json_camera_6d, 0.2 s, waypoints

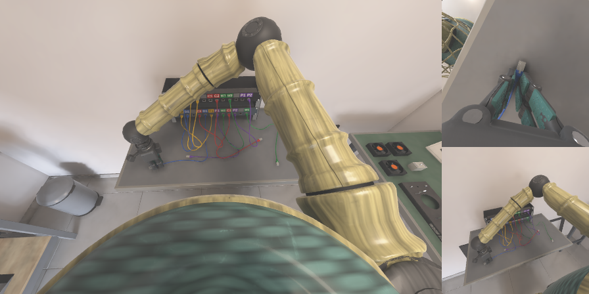R -307 82 752, 0 59 81, -38 -75 54, 13. Base. Head -3 54. Camera 674, 0 -59 -81
{"arm": {"position": [-0.307, 0.082, 0.752], "rotation": [-0.925, 0.307, -0.224, -0.380, -0.748, 0.543], "gripper": 0.013}, "base": [0.000, 0.000, 0.000], "head": [-0.048, 0.940]}

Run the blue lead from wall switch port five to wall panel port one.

{"arm": {"position": [-0.307, 0.076, 0.744], "rotation": [-0.925, 0.306, -0.225, -0.380, -0.750, 0.542], "gripper": 0.000}, "base": [0.000, 0.000, 0.000], "head": [-0.048, 0.939]}
